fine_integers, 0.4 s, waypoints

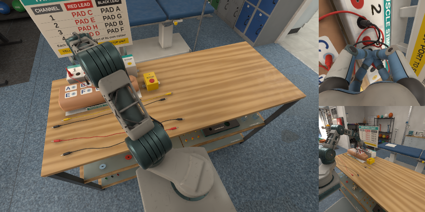R 746 233 953, 52 -10 -85, 46 -81 37, 8, tips 0 -11 154, 10 0 154, 0 16 156, -7 0 152. Base. Head -18 56. Camera 8 141 1526, 53 -17 -83, -31 -95 0
74644,23284,95319,26740,8188,7098,777,0,-1120,15379,1014,0,15352,0,1557,15612,-705,0,15168,0,0,0,-3161,9745

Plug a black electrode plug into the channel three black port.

74601,23701,95207,26706,8256,7083,0,0,-30,14746,-788,0,14240,0,-819,14185,588,0,14277,1,5,8,-3143,9741
